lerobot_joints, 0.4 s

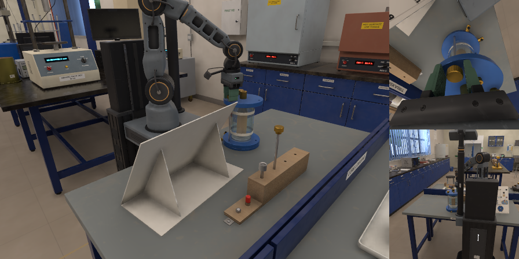R joints -50 -7 133 0 54 164, 247 223 1058, 0 -1 -100, -91 41 0, 36. Torso joints 539. Base. Camera 875 -552 1334, -68 62 -39, 68 74 -3
{"j1.pos": -50.0, "j2.pos": -6.6, "j3.pos": 133.3, "j4.pos": -0.1, "j5.pos": 53.6, "j6.pos": 164.5, "grip.pos": 38, "t1.pos": 539.3, "forward.pos": 0.0, "left.pos": 0.0, "turn_left.pos": 0.0}

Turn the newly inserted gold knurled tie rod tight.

{"j1.pos": -50.1, "j2.pos": -6.7, "j3.pos": 133.4, "j4.pos": -0.3, "j5.pos": 53.5, "j6.pos": 141.6, "grip.pos": 38, "t1.pos": 539.3, "forward.pos": 0.0, "left.pos": 0.0, "turn_left.pos": 0.0}
